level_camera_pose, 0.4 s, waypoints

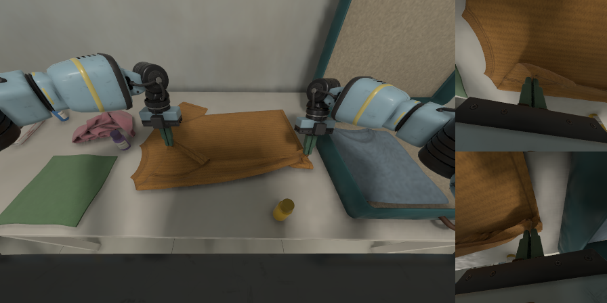R 296 438 351, 0 90 -43, 100 0 -1, 3. L -206 397 358, 0 97 -23, 100 0 1, 2. Base. Head 0 52. Camera 497, 0 78 62, 100 0 0
R574609338500590457600500499003 L449599340500597477600500501002 B500500500 E500500

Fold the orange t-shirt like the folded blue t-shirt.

R574612341500588452600500499005 L448608348500598479600500501000 E501500
